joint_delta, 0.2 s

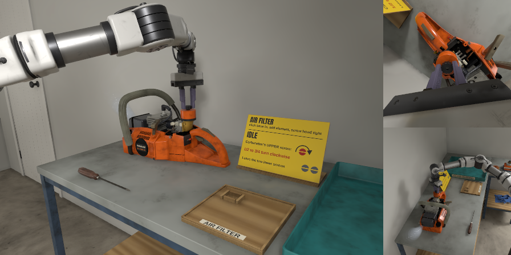R joints 14 104 -98 70 -75 87 151, 825 226 203, 0 0 -100, -99 11 0, 26. Torso joints 677. Base. Camera 356 -638 364, 47 85 -24, 87 -49 -4

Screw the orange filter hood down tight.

R499501498498501504506519 B500500500
